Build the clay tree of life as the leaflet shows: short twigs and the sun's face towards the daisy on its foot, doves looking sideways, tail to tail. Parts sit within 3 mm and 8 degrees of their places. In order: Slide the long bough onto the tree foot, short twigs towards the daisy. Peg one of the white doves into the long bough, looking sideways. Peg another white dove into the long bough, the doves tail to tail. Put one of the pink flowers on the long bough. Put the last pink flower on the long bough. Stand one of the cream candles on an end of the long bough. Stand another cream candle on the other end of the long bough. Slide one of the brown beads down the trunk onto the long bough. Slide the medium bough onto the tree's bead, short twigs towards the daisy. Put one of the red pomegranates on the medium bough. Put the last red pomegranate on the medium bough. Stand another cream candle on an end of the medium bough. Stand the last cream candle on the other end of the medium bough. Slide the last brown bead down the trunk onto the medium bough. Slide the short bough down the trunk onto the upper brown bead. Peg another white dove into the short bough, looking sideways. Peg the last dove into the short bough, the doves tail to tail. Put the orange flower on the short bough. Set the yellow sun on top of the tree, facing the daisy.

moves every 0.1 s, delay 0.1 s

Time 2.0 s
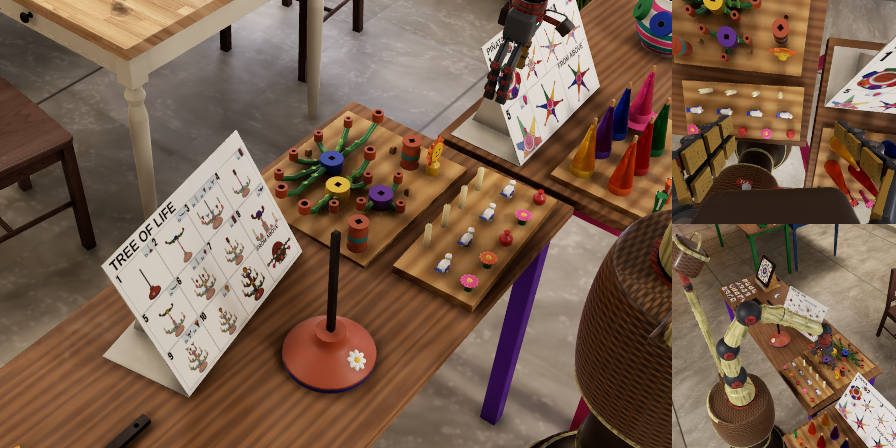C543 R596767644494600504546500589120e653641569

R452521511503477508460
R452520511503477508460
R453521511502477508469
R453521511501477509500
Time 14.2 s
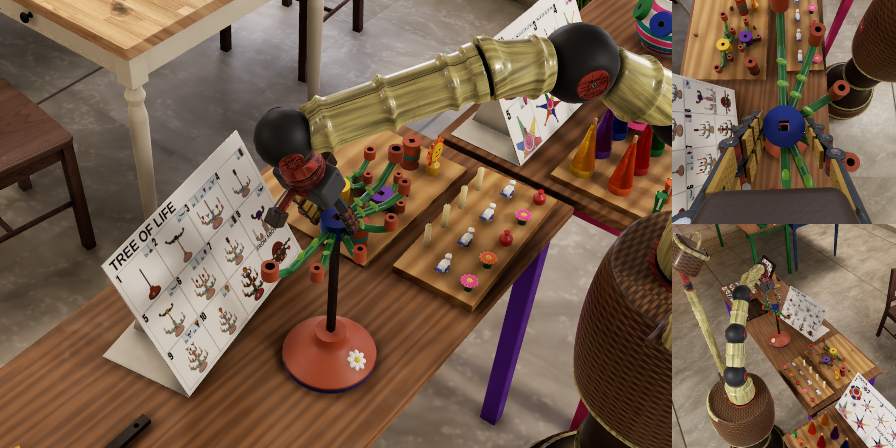C543 R508753528528587540581500442052e591673521

R502503500
R502503500
R502502500
R502500500
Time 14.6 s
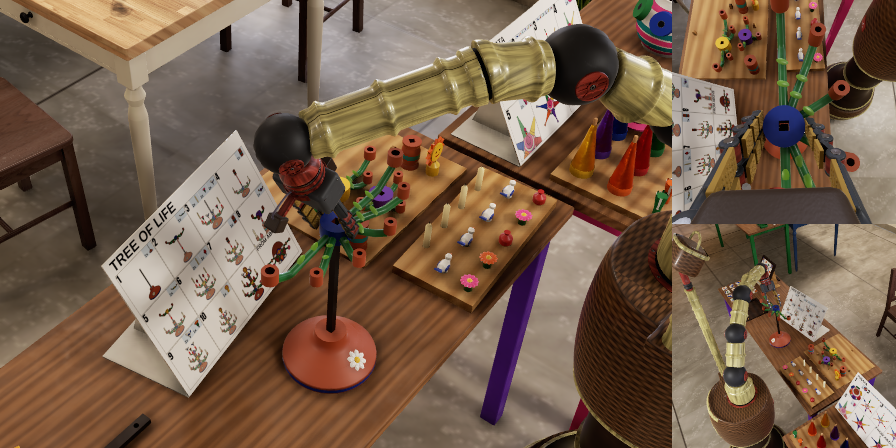C543 R508755529528587540581500442052e591673521

R502499500
hold
hold
R502498500
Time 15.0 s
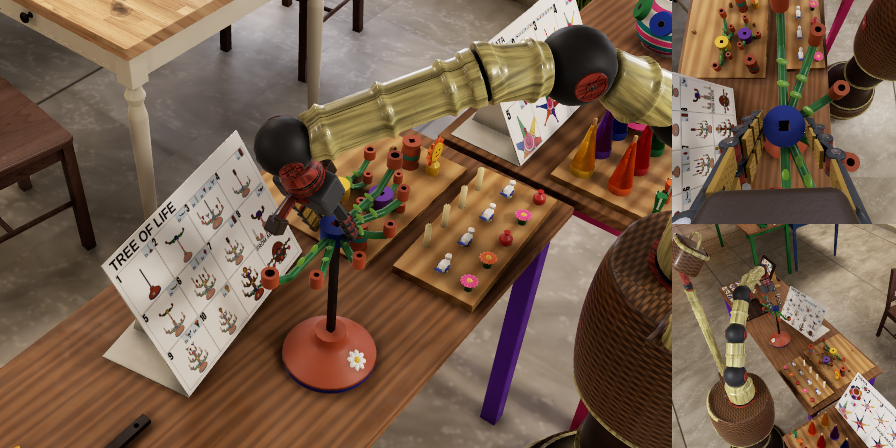C543 R508756529528587540581500442052e591673521

R502503500
R502511500
R502521500
R502529500
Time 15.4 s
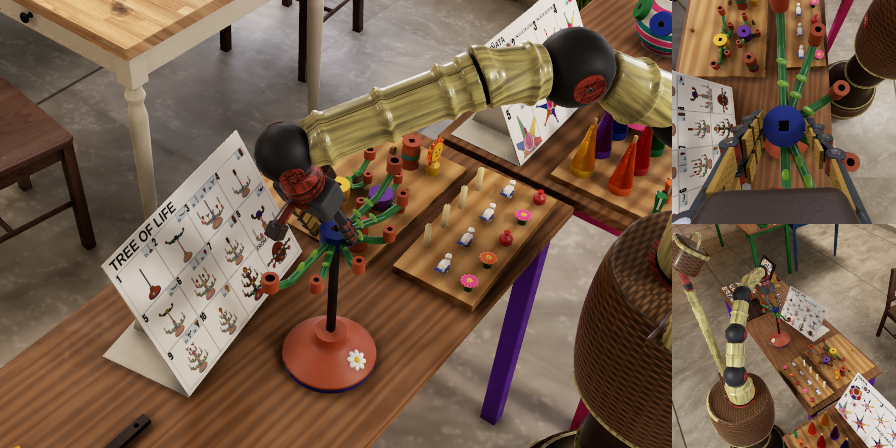C543 R508760529528587540581500442052e590674521

R503532500
R503532500
R503532501
R503533501
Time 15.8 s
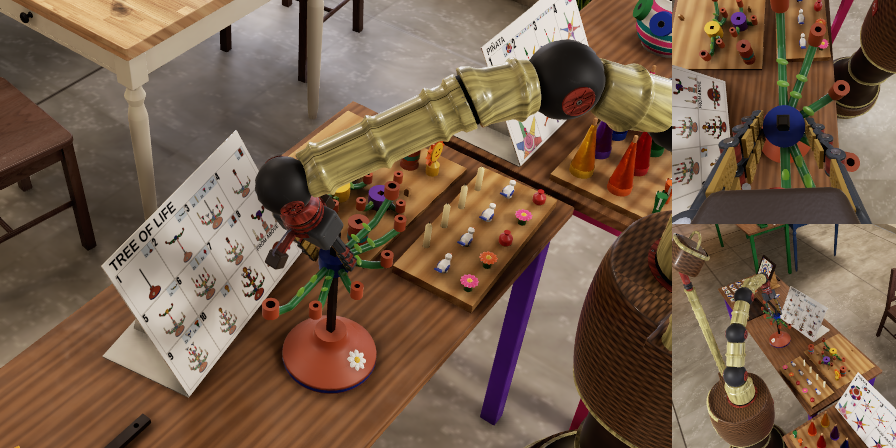C543 R508775528528587540581500442052e588679521

R503533501
R503533501
R503533501
R503533501
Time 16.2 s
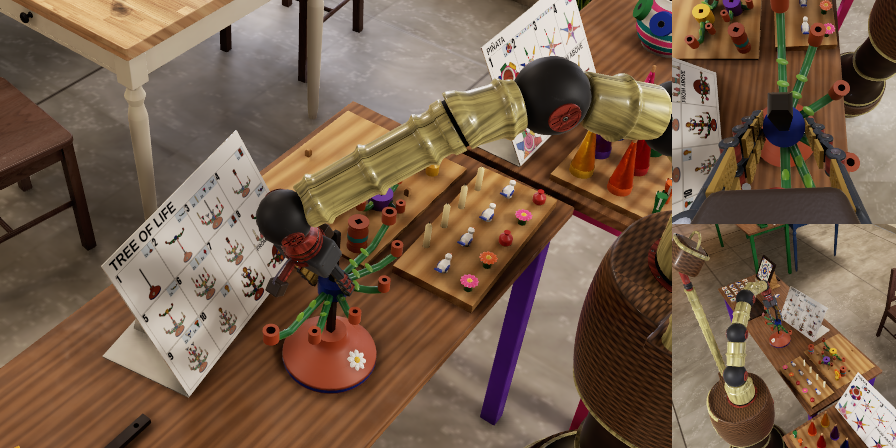C543 R508791528528587539581500442052e584685520

R503533502
R503532502
R503530502
R503526502
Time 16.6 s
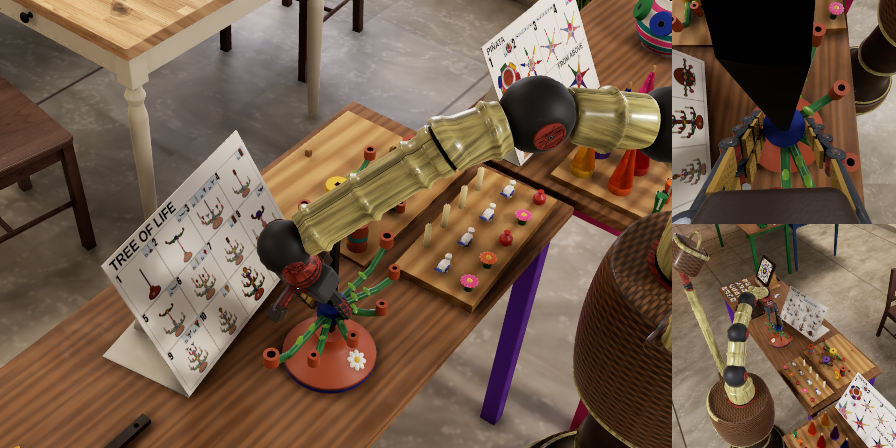C543 R508806528528588539581500442052e580693519

R504517502
R504510502
R504506502
R504504502
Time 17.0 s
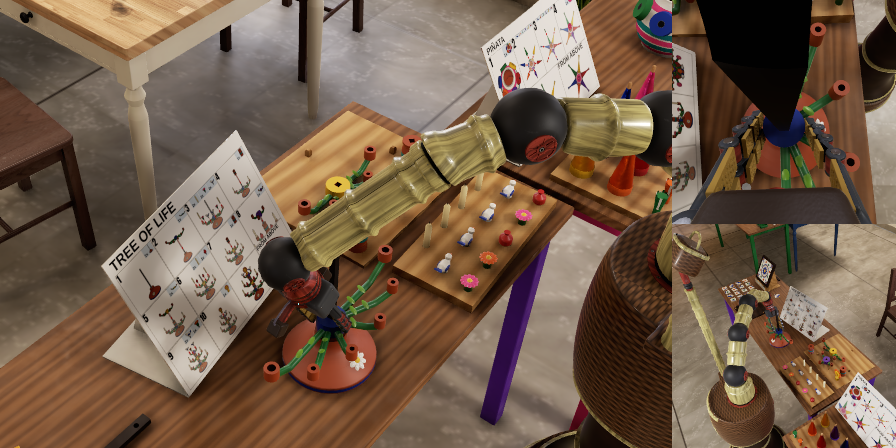C543 R508814528528588539582500442052e578698519

R503502502501500499500
hold
hold
hold
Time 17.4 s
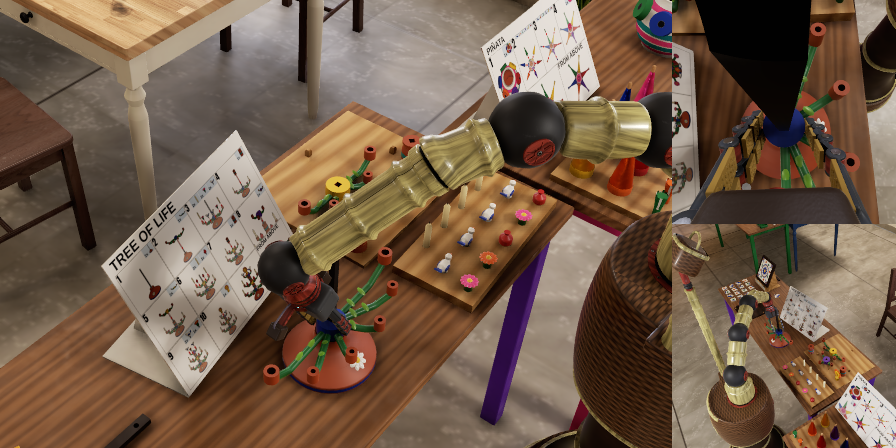C543 R508815528528587540581500442052e578699519

R502497500500500500500
hold
hold
hold
R502497500
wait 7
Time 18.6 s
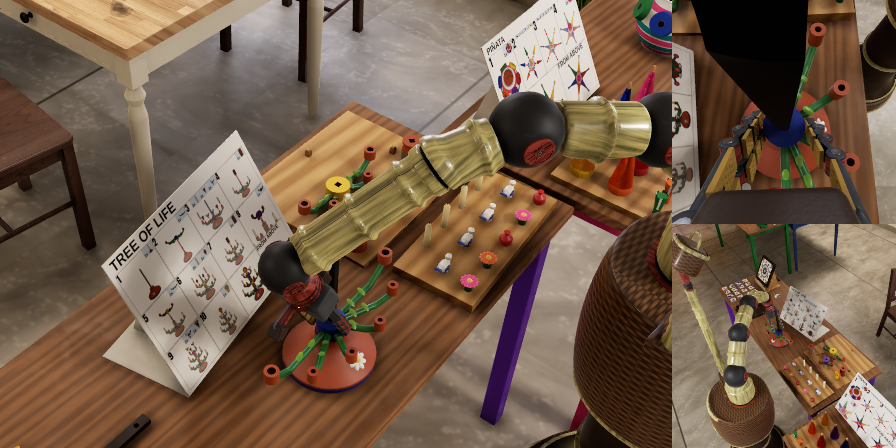C543 R508815528528587540581500442052e578699519

R502498500500500500512
hold
hold
hold
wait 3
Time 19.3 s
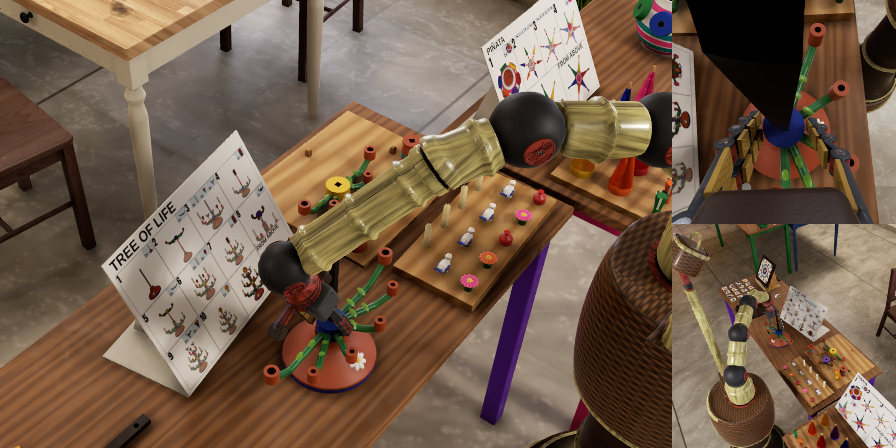C543 R508815528528587540581500442063e578699519

hold
R501497500
R500492498
R498485496
R494472490
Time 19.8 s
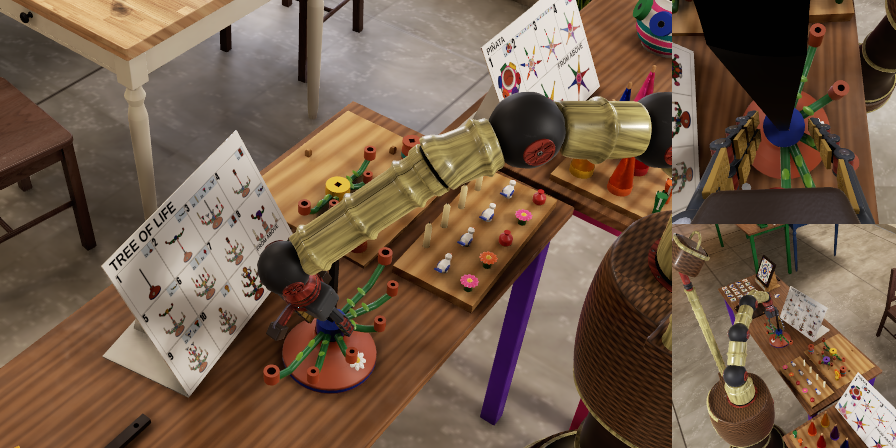C543 R508815528528587540581500442065e578699518

R490460483
R488453479
R491454478500500500472
R504462478499500500500
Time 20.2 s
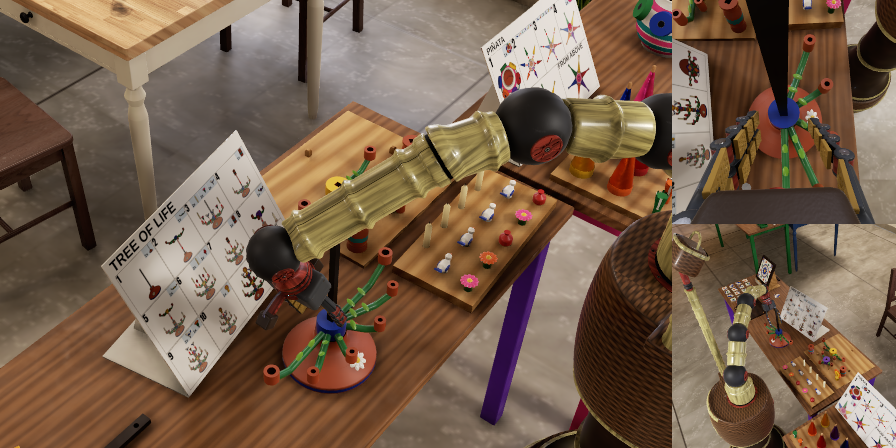C543 R504799522528588540581500442065e579695516

R520473478498500501500
R537488483497500502500
R548499490496500503500
R549506508495501503500
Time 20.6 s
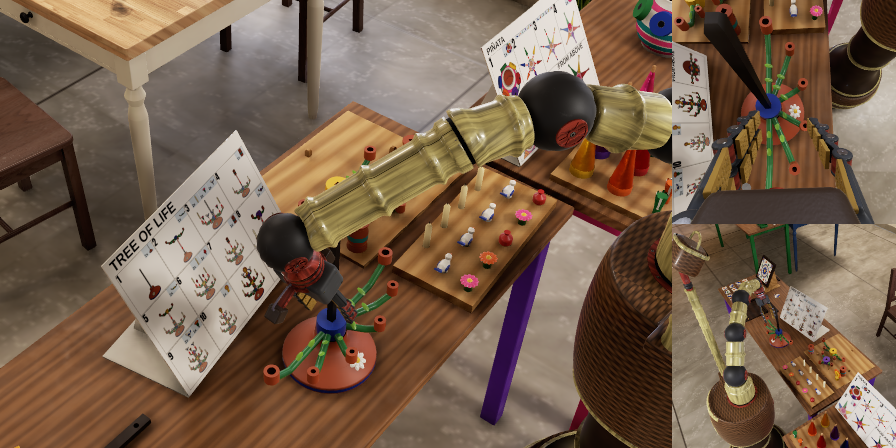C543 R510788512526589538582501442059e587684513

R544508525494501504500
R537511537493501504500
R533510542493500504500
R531510544493500504500
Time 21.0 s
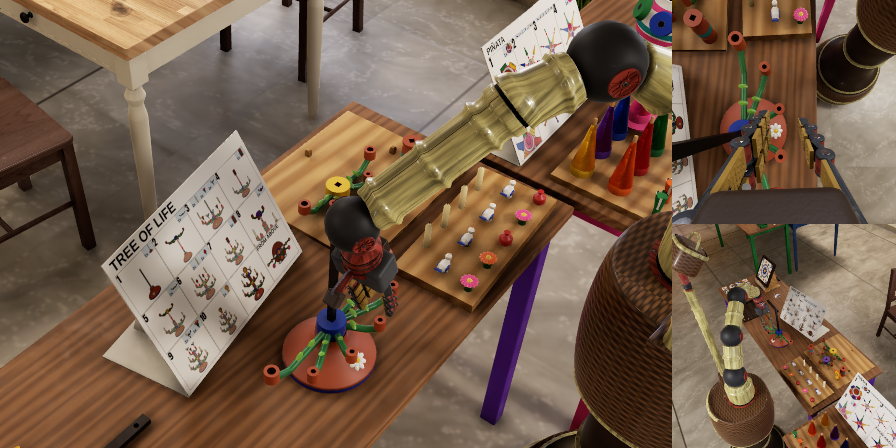C543 R530793521520593530582501442037e601669521

R531509544493501504500
R532509544494501504500
R532509544494500505500
R531510543494500505500
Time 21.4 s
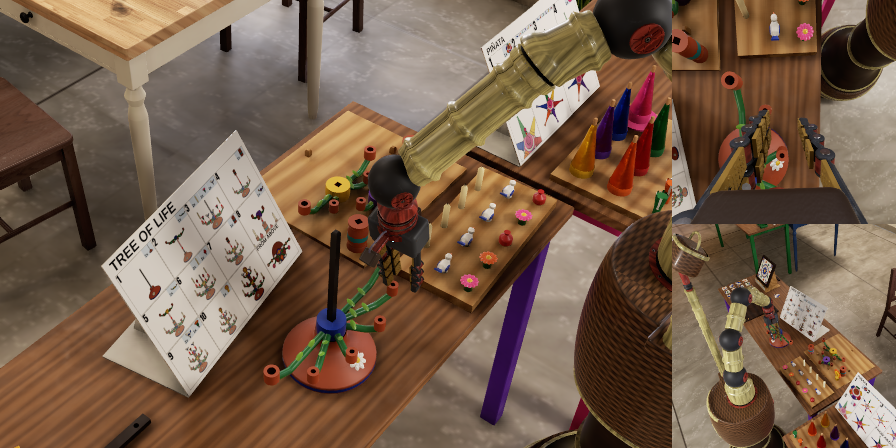C543 R543798541514597519581500442037e611660534

R531510544495500504500
R531510544495500504500
R531510544494500505500
R531509544494500505500
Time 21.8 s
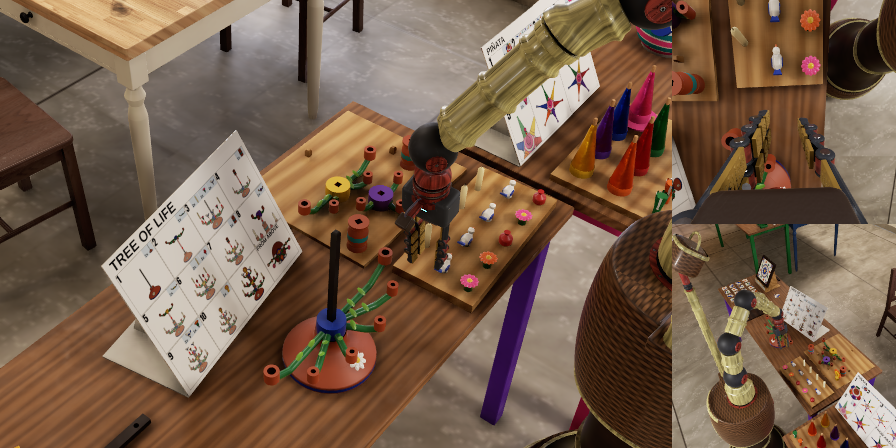C543 R556804560507599510582499442037e620656545

R530510542495500504500
R523516531497500503500
R515522519498500502500
R507522509
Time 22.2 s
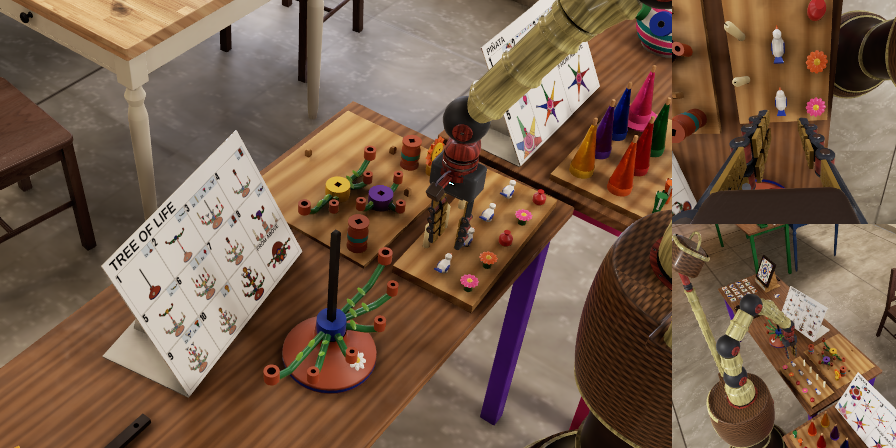C543 R568810578501600500582500442037e625656556

R503518503
R502510499
hold
hold
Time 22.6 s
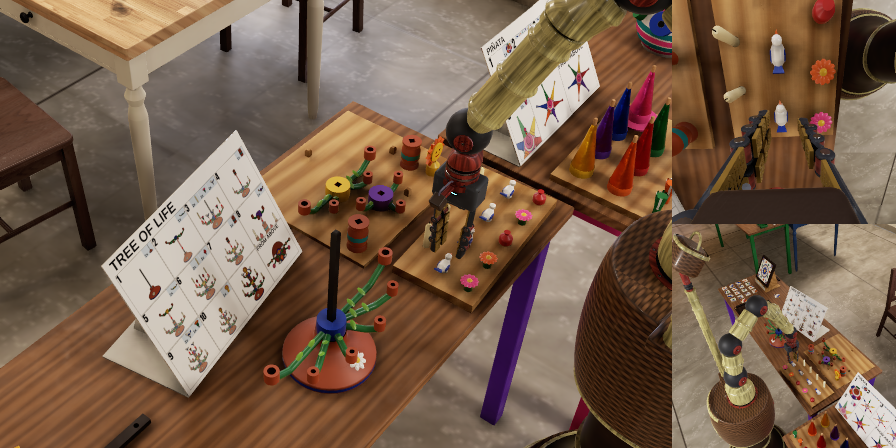C543 R569818580501600499582499442037e621660560

hold
hold
hold
hold
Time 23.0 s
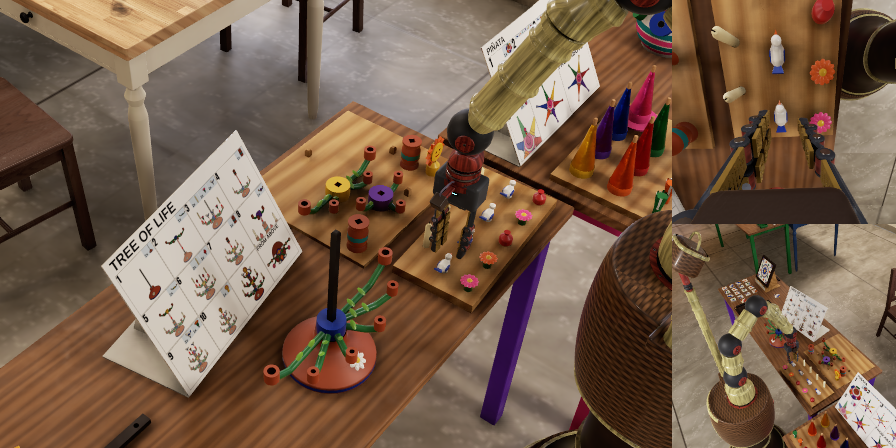C543 R569818580500600500582500442037e621660559

R500499500
hold
hold
hold
R501503500
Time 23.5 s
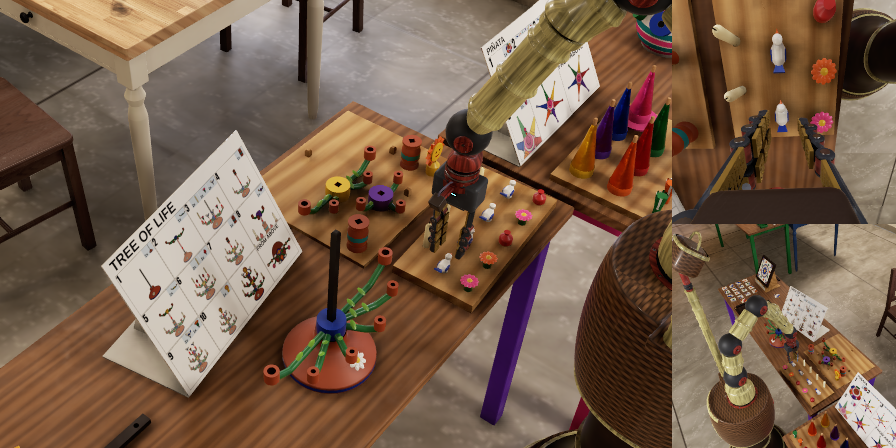C543 R569818580500600500582500442037e621660559

R500509500
R499516501
R499521501
R500521501
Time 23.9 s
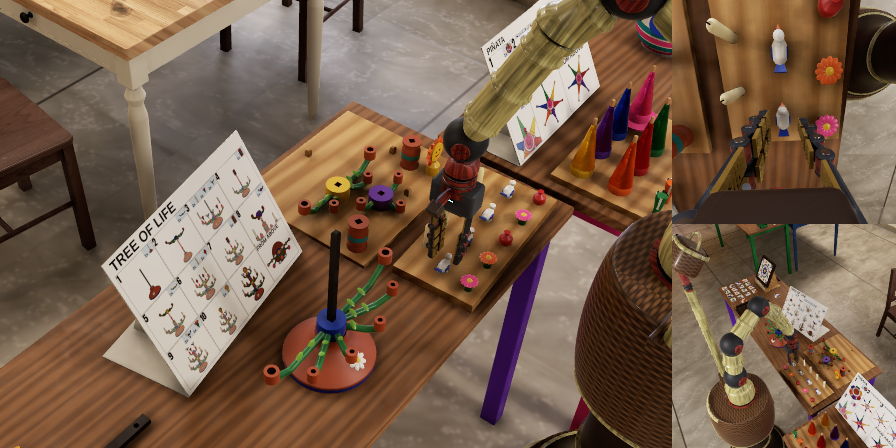C543 R568824580501600500582499442037e618663561

R501516500
R501511500
R502508500
R502504500
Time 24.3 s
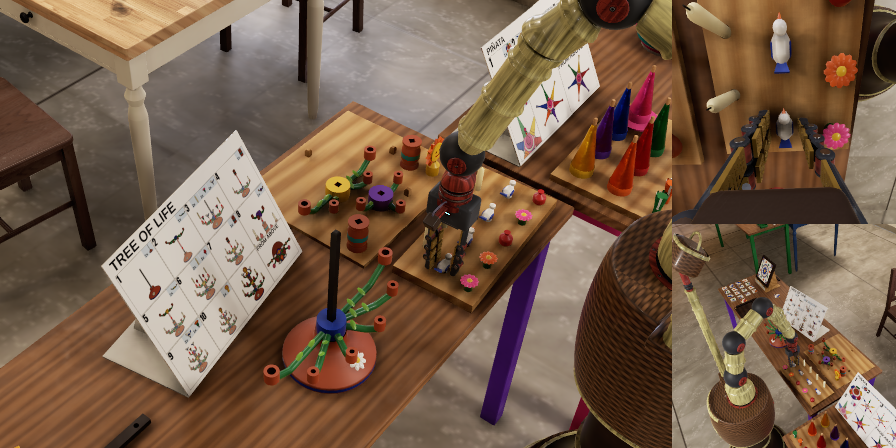C543 R568831580500600500582499442037e613669563

hold
hold
R501498499500500500474
hold
hold
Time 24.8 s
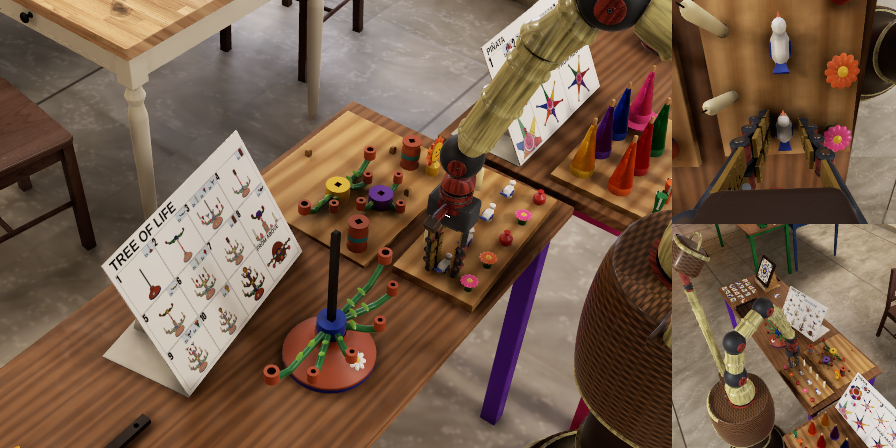C543 R568832580500600500582499442037e612670563

hold
hold
hold
hold
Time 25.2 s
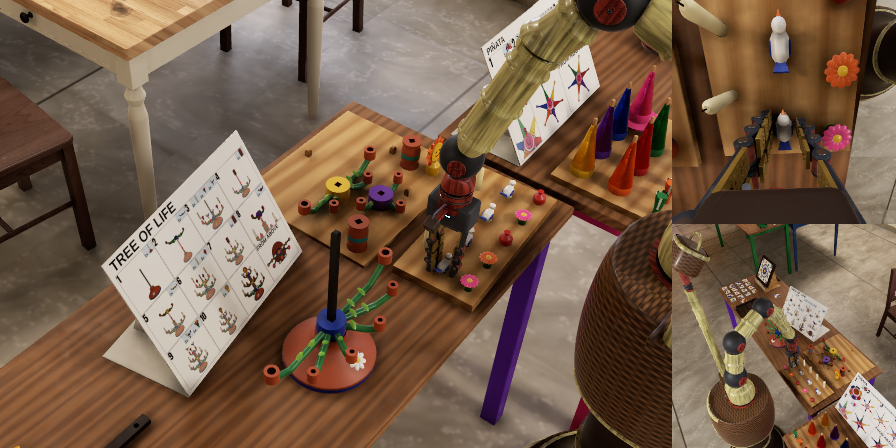C543 R568832580501600500582499442027e612670563

hold
hold
hold
hold
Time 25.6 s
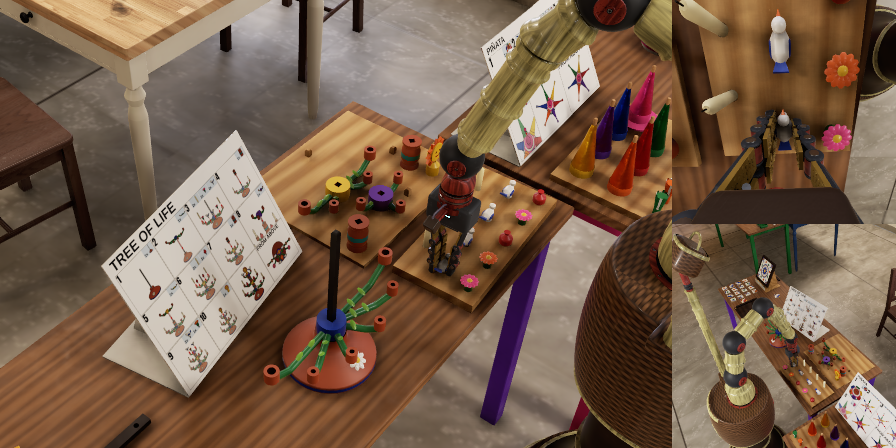C543 R568832580501600500582499442019e612670563

hold
R502492500
R502485500
R501477500
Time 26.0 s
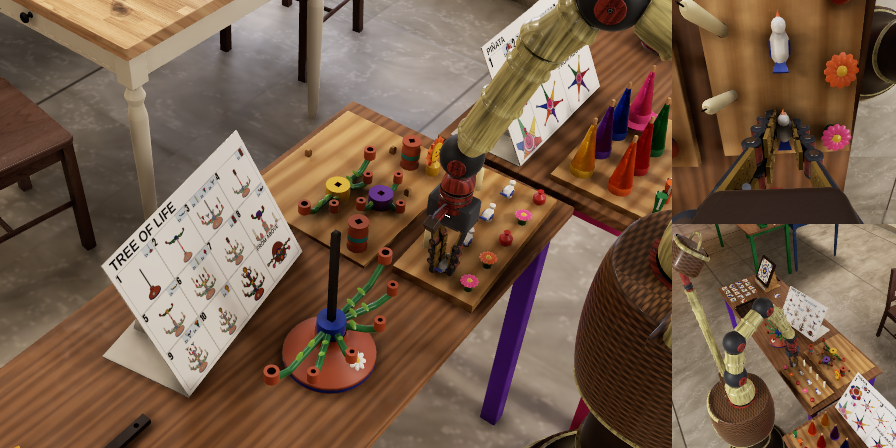C543 R568831580500600500582499442019e613669562

R501470500
R499461498
R496456493500500500500
R488461482
